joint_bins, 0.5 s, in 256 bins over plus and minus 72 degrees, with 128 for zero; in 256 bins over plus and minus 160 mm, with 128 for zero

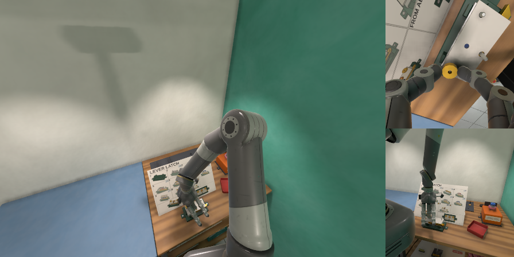R joints 15 36 36 134 -61 30 -162, 420 117 78, 0 0 -100, -76 -65 0, 23, tips 0 -24 176, 30 125 157, 0 22 178, -30 121 160. Torso joints 817. Base. Camera 28 143 906, 82 -13 -56, -15 -99 0

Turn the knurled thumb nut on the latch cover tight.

126 127 126 128 131 127 139 9 128 133 126 128 117 137 128 121 125 128 117 137 128 128 128 128
